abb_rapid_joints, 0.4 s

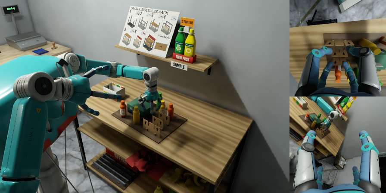R joints 69 40 -18 127 82 -78 111, 373 -33 560, 31 83 -46, 94 -33 4, 126, tips 0 -73 123, 72 0 123, 0 72 123, -72 0 123. L joints 24 61 -17 103 66 -102 46, 415 430 188, 1 0 -100, -95 -31 -1, 50, tips 0 37 123, 27 0 124, 0 -27 124, -27 0 124. Torso joints 562. Base. Camera 676 -564 905, -25 81 -52, 96 28 -1
T_ROB_R: MoveAbsJ [68.7,40.0,-18.0,127.1,82.3,-77.5,110.5], vmax, fine, tool0;
T_ROB_R: g_MoveTo 126.1;
T_ROB_R: Set_thumb [0.0,-72.6,123.2];
T_ROB_R: Set_index [72.4,0.0,123.3];
T_ROB_R: Set_middle [0.0,72.4,123.3];
T_ROB_R: Set_ring [-72.4,0.0,123.3];
T_ROB_L: MoveAbsJ [24.0,60.5,-17.5,103.4,66.1,-101.8,46.0], vmax, fine, tool0;
T_ROB_L: g_MoveTo 50.0;
T_ROB_L: Set_thumb [0.0,36.6,123.4];
T_ROB_L: Set_index [26.9,0.0,123.5];
T_ROB_L: Set_middle [0.0,-26.8,123.5];
T_ROB_L: Set_ring [-26.8,0.0,123.5];
Set_torso [562.1];
Set_base [0.0,0.0,0.0];

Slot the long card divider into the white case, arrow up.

T_ROB_L: MoveAbsJ [23.9,60.6,-17.4,103.4,66.2,-101.9,45.9], vmax, fine, tool0;
T_ROB_L: g_MoveTo 24.8;
T_ROB_L: Set_thumb [0.0,24.4,121.4];
T_ROB_L: Set_index [13.8,0.0,120.5];
T_ROB_L: Set_middle [0.0,-12.5,120.5];
T_ROB_L: Set_ring [-12.5,0.0,120.5];
Set_base [0.1,0.0,0.0];
